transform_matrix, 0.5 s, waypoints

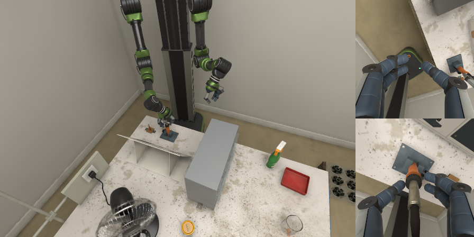R 537 40 917, 0 -3 -100, 34 -94 3, 34, tips 0 -26 145, 12 25 146, -12 25 146. L 430 341 1081, 0 0 -100, 72 -69 0, 23, tips 0 20 145, 12 -19 146, -12 -19 146. Base. Camera 1327 387 1915, -64 -21 -74, -20 97 -10
right matrix: 0.941 0.339 0.004 0.537 0.339 -0.940 -0.034 0.040 -0.008 0.033 -0.999 0.917; gripper: 0.034; thumb: 0.000 -0.026 0.145; index: 0.012 0.025 0.146; middle: -0.012 0.025 0.146
left matrix: 0.695 0.719 -0.004 0.430 0.719 -0.695 -0.003 0.341 -0.005 -0.001 -1.000 1.081; gripper: 0.023; thumb: 0.000 0.020 0.145; index: 0.012 -0.019 0.146; middle: -0.012 -0.019 0.146
base: 0.000 0.000 0.000

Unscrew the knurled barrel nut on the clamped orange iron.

right matrix: 0.854 -0.520 -0.003 0.536 -0.520 -0.854 0.002 0.041 -0.003 -0.001 -1.000 0.918; gripper: 0.027; thumb: 0.000 -0.025 0.145; index: 0.012 0.018 0.146; middle: -0.012 0.018 0.146
left matrix: 0.699 0.715 0.000 0.430 0.715 -0.699 0.002 0.341 0.002 -0.001 -1.000 1.081; thumb: 0.000 0.022 0.145; index: 0.012 -0.020 0.147; middle: -0.012 -0.020 0.147
